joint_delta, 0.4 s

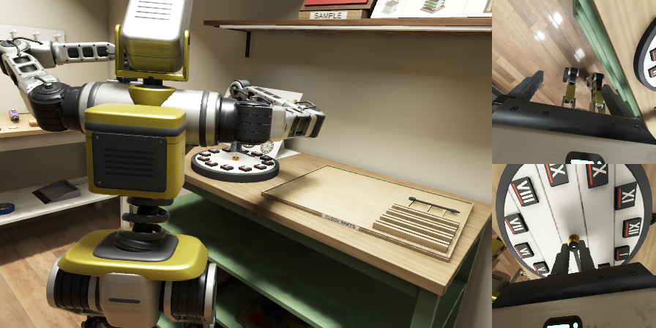R joints 82 39 -72 93 -96 103 4, 481 -186 75, 0 0 -100, 74 -68 0, 19. L joints 114 47 -91 117 -68 97 -109, 360 162 171, 0 0 -100, 0 -100 0, 110. Torso joints 344. Base. Camera -744 -204 388, 96 -2 -29, 1 -100 8

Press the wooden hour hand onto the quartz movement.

R485504494504489484503481 B500500500
